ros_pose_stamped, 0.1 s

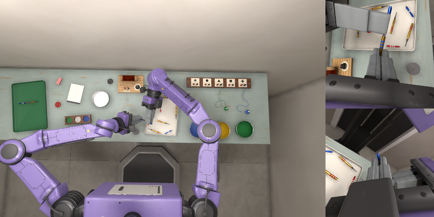R 409 -31 144, -91 17 -38, -21 60 78, 5. L 421 22 117, 27 -60 -75, -89 14 -43, 6. Base. Camera 341 -89 1169, 13 -1 -99, 2 -100 1
right_pose: {position: {x: 0.4094, y: -0.0311, z: 0.1435}, orientation: {x: 0.325, y: -0.764, z: -0.310, w: 0.464}}
right_gripper: {position: 0.0049}
left_pose: {position: {x: 0.4207, y: 0.0220, z: 0.1167}, orientation: {x: 0.558, y: -0.752, z: 0.342, w: 0.075}}
left_gripper: {position: 0.0056}
base: {forward: 0.0000, left: 0.0000, turn_left: 0.000}

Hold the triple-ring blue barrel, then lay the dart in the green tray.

right_pose: {position: {x: 0.4078, y: -0.0324, z: 0.1446}, orientation: {x: 0.324, y: -0.764, z: -0.310, w: 0.463}}
right_gripper: {position: 0.0003}
left_pose: {position: {x: 0.4203, y: 0.0227, z: 0.1172}, orientation: {x: 0.557, y: -0.753, z: 0.344, w: 0.076}}
left_gripper: {position: 0.0000}
